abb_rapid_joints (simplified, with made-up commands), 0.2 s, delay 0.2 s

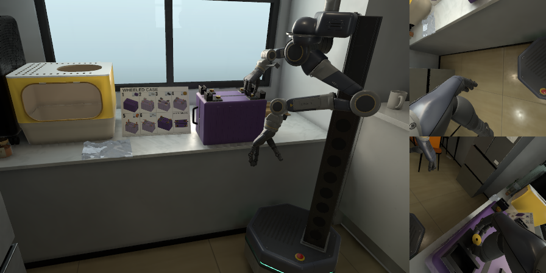R joints 67 77 -104 117 80 -47 -13, 383 -133 961, 0 -1 -100, 46 89 -1, 18, tips 14 31 124, 24 64 124, 5 65 124, -10 41 57, -22 41 52. L joints -13 -57 17 129 0 -63 -1, 127 305 812, -44 26 -86, -90 -4 44, 96, tips 15 12 123, 21 -106 124, 4 -106 125, -13 -107 122, -28 -104 102. Torso joints 638. Base. Camera -150 1357 1392, 44 -80 -41, -87 -50 3
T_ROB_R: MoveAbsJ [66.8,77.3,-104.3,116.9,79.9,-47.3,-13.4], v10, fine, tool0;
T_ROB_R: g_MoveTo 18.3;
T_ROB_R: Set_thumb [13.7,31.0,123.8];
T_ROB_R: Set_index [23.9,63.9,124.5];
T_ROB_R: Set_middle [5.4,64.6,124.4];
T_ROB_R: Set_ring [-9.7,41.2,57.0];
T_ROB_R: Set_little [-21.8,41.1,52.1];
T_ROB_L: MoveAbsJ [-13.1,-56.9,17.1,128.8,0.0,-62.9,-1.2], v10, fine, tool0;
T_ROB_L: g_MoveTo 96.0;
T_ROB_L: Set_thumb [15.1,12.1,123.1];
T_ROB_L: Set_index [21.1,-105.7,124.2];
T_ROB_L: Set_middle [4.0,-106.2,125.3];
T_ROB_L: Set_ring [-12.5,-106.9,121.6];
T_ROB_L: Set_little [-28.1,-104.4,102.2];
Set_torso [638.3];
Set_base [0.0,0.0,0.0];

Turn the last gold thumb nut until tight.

T_ROB_R: MoveAbsJ [66.7,68.1,-105.3,127.0,42.4,-61.6,36.9], v300, fine, tool0;
T_ROB_R: g_MoveTo 3.8;
T_ROB_R: Set_thumb [17.5,51.7,116.8];
T_ROB_R: Set_index [22.5,55.8,122.0];
T_ROB_R: Set_middle [5.3,55.5,120.9];
T_ROB_R: Set_ring [-10.7,42.6,55.7];
T_ROB_R: Set_little [-21.6,41.7,50.8];
T_ROB_L: MoveAbsJ [-13.1,-57.0,17.1,128.8,0.1,-62.9,-1.2], v10, fine, tool0;
